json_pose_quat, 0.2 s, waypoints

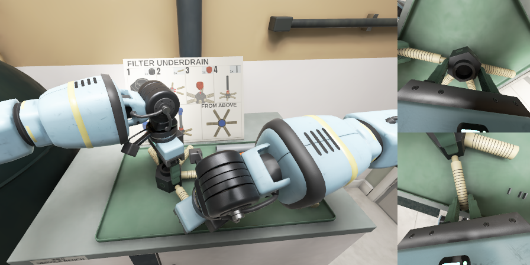R 430 -25 36, 32 17 -93, 48 -88 1, 21. L 551 41 54, 0 0 -100, 88 48 0, 68. Base. Head -6 37. Camera 213 -9 431, 80 -8 -60, -10 -100 0
{"right": {"position": [0.430, -0.025, 0.036], "rotation": [0.042, -0.952, -0.245, -0.181], "gripper": 0.021}, "left": {"position": [0.551, 0.041, 0.054], "rotation": [0.001, -0.508, -0.861, 0.001], "gripper": 0.068}, "base": [0.000, 0.000, 0.000], "head": [-0.099, 0.641]}

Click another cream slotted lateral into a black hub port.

{"right": {"position": [0.437, -0.022, 0.036], "gripper": 0.013}, "left": {"gripper": 0.057}}
